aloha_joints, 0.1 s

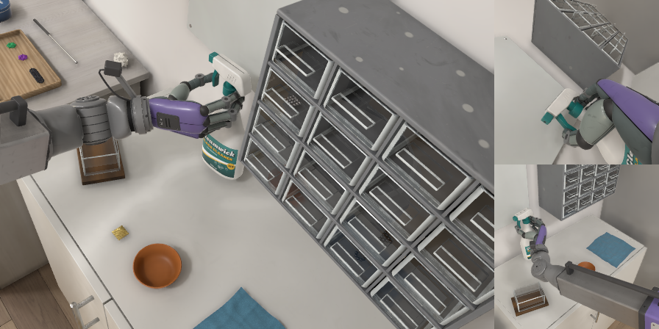R joints -89 73 248 58 44 30, 171 895 217, 1 100 6, 99 -2 15, 54, tips 14 14 122, 18 83 123, 4 82 123, -12 81 120, -27 80 107. Torso joints 629. Camera 519 418 760, -30 55 -78, 74 65 17
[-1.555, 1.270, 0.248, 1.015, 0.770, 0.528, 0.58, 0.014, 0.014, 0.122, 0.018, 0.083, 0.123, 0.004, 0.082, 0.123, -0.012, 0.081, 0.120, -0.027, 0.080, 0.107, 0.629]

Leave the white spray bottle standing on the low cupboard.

[-1.548, 1.276, 0.244, 1.122, 0.728, 0.557, 0.41, 0.016, 0.021, 0.121, 0.021, 0.080, 0.123, 0.004, 0.079, 0.123, -0.013, 0.080, 0.120, -0.027, 0.080, 0.107, 0.630]
